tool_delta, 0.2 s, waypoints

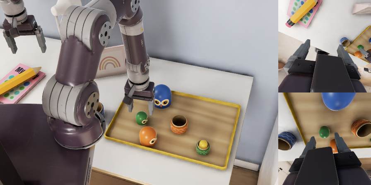R -63 979 852, -2 100 -1, 97 1 -25, 66. L -441 777 980, 0 100 0, 100 0 -4, 94. Base. Camera 1053, -5 72 69, 100 7 0

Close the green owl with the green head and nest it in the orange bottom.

R502499531500500500500 L500500500500500500500 B500500500
